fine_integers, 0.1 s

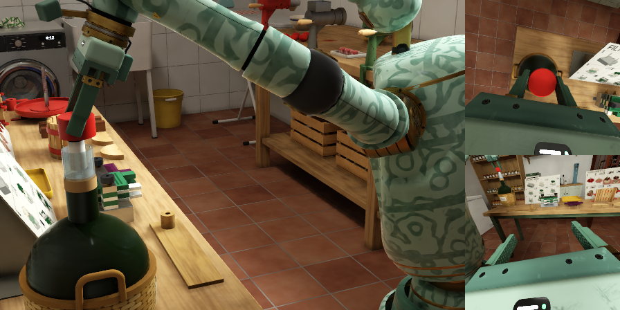R 323 -344 137, 56 83 -7, 83 -55 13, 110. L 484 680 373, 31 28 -91, 67 -74 0, 50. Base. Camera -58 1365 603, 38 -87 -32, -92 -40 -2
32286,-34376,13711,-16647,-10330,-16671,11000,48423,68004,37271,-27272,-10524,-5943,4987,0,0,0

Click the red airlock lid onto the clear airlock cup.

32271,-34381,13716,-16641,-10330,-16675,11000,48545,68220,36017,-27256,-10512,-6001,4131,-9,3,0
